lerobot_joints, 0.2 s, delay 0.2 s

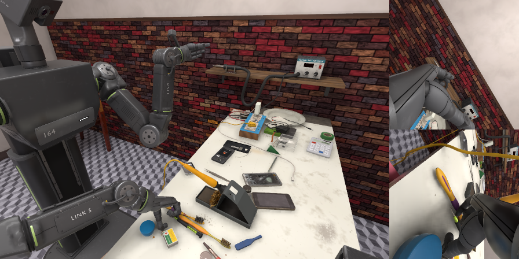R joints 58 30 -89 101 28 -42 0, 516 6 3, 51 -10 -85, 20 98 0, 24, tips 14 14 90, 13 65 92, 5 37 63, -8 34 56, -17 33 50. L joints 45 -3 20 136 118 71 -85, 400 475 480, 77 62 17, 61 -79 11, 81, tips 13 10 103, 18 -89 104, 3 -90 105, -11 -90 102, -24 -88 86. Torso joints 660. Camera 762 -319 558, -40 78 -48, 89 46 0
{"right_j1.pos": 57.9, "right_j2.pos": 30.2, "right_j3.pos": -88.9, "right_j4.pos": 100.9, "right_j5.pos": 27.7, "right_j6.pos": -42.0, "right_j7.pos": -0.1, "right_grip.pos": 30, "right_thumb_x.pos": 13.7, "right_thumb_y.pos": 14.1, "right_thumb_z.pos": 90.3, "right_index_x.pos": 13.4, "right_index_y.pos": 64.7, "right_index_z.pos": 91.7, "right_middle_x.pos": 5.1, "right_middle_y.pos": 36.5, "right_middle_z.pos": 62.6, "right_ring_x.pos": -8.3, "right_ring_y.pos": 33.8, "right_ring_z.pos": 56.0, "right_little_x.pos": -17.5, "right_little_y.pos": 32.7, "right_little_z.pos": 49.8, "left_j1.pos": 44.7, "left_j2.pos": -2.7, "left_j3.pos": 20.0, "left_j4.pos": 136.2, "left_j5.pos": 118.2, "left_j6.pos": 71.4, "left_j7.pos": -84.8, "left_grip.pos": 100, "left_thumb_x.pos": 12.7, "left_thumb_y.pos": 10.4, "left_thumb_z.pos": 103.3, "left_index_x.pos": 17.7, "left_index_y.pos": -89.0, "left_index_z.pos": 104.3, "left_middle_x.pos": 3.4, "left_middle_y.pos": -89.5, "left_middle_z.pos": 105.2, "left_ring_x.pos": -10.5, "left_ring_y.pos": -90.1, "left_ring_z.pos": 102.1, "left_little_x.pos": -23.6, "left_little_y.pos": -87.9, "left_little_z.pos": 85.7, "t1.pos": 659.9}

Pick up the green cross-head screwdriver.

{"right_j1.pos": 57.9, "right_j2.pos": 30.1, "right_j3.pos": -88.9, "right_j4.pos": 100.8, "right_j5.pos": 27.7, "right_j6.pos": -41.9, "right_j7.pos": -0.1, "right_grip.pos": 27, "right_thumb_x.pos": 13.7, "right_thumb_y.pos": 16.1, "right_thumb_z.pos": 90.3, "right_index_x.pos": 13.3, "right_index_y.pos": 61.8, "right_index_z.pos": 91.6, "right_middle_x.pos": 5.2, "right_middle_y.pos": 36.6, "right_middle_z.pos": 62.7, "right_ring_x.pos": -8.6, "right_ring_y.pos": 34.1, "right_ring_z.pos": 55.6, "right_little_x.pos": -18.1, "right_little_y.pos": 32.6, "right_little_z.pos": 49.4, "left_j1.pos": 44.7, "left_j2.pos": -2.7, "left_j3.pos": 20.0, "left_j4.pos": 136.1, "left_j5.pos": 118.2, "left_j6.pos": 71.4, "left_j7.pos": -84.7, "left_grip.pos": 100, "left_thumb_x.pos": 12.7, "left_thumb_y.pos": 10.4, "left_thumb_z.pos": 103.3, "left_index_x.pos": 17.7, "left_index_y.pos": -89.0, "left_index_z.pos": 104.3, "left_middle_x.pos": 3.4, "left_middle_y.pos": -89.5, "left_middle_z.pos": 105.2, "left_ring_x.pos": -10.5, "left_ring_y.pos": -90.1, "left_ring_z.pos": 102.1, "left_little_x.pos": -23.6, "left_little_y.pos": -87.9, "left_little_z.pos": 85.7, "t1.pos": 659.9}
